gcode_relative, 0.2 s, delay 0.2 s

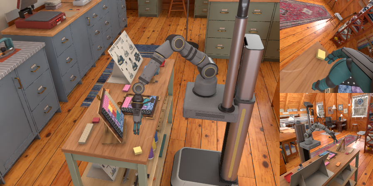R 396 350 863, 0 -7 -100, -1 100 -7, 63, tips 12 1 105, 18 77 106, 4 77 106. Base. Camera 103 1377 1796, 22 -81 -55, -97 -23 -5

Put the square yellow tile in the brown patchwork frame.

G91 G1 X-3.4 Y27.4 Z-12.7 A0.6 B0.4 C7.9 S64.0
